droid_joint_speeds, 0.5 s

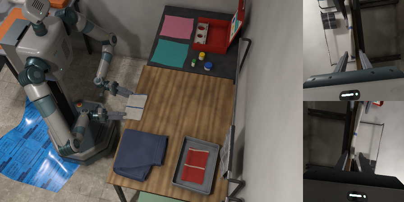R joints 38 35 -115 111 -64 -89 24, 495 -117 807, 98 21 -4, 4 0 100, 44. L joints 26 31 -97 108 -68 -78 14, 498 58 805, 98 -21 -4, -4 0 -100, 44. Torso joints 760. Base. Camera 920 -982 2436, -14 53 -84, 98 22 -2

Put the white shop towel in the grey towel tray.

[0.00, 0.00, 0.00, 0.00, 0.00, 0.00, 0.00, 0.74, 0.00, -0.01, 0.00, -0.02, -0.02, 0.00, 0.01, 0.74, 0.000, 0.000, 0.000, 0.000]
